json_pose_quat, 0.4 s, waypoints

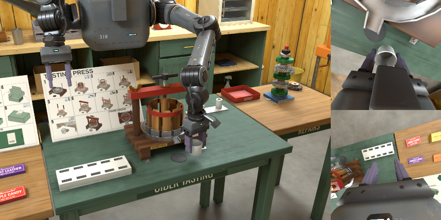R 503 -300 1123, 34 -1 -94, -1 -100 0, 48. L 599 162 840, 0 1 -100, -29 96 1, 56. Base. Camera 1601 -339 1518, -85 32 -42, 35 94 1
{"right": {"position": [0.503, -0.300, 1.123], "rotation": [0.003, 0.985, -0.004, 0.175], "gripper": 0.048}, "left": {"position": [0.599, 0.162, 0.840], "rotation": [0.000, -0.146, 0.989, 0.003], "gripper": 0.056}, "base": [0.000, 0.000, 0.000]}

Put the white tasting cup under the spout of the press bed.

{"right": {"rotation": [0.002, 0.985, -0.004, 0.175]}, "left": {"position": [0.596, 0.111, 0.818], "rotation": [0.003, -0.117, 0.993, 0.000], "gripper": 0.050}}
